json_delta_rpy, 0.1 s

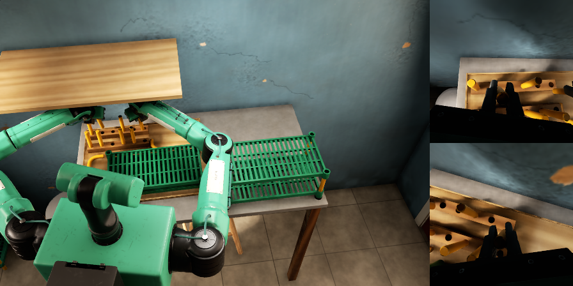R 758 123 125, 42 25 -87, 64 -77 9, 15. L 721 284 154, 61 0 -79, 4 -100 3, 15. Base. Camera -440 -330 1363, 66 7 -75, 10 -99 0

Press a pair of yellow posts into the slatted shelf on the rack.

{"right": {"position": {"x": -6.9, "y": -22.8, "z": 2.4}, "rotation": {"roll": -0.7, "pitch": -1.8, "yaw": 0.0}, "grip": 0.00}, "left": {"position": {"x": -5.3, "y": -14.8, "z": 9.8}, "rotation": {"roll": -0.3, "pitch": -4.2, "yaw": -0.5}, "grip": 0.00}}
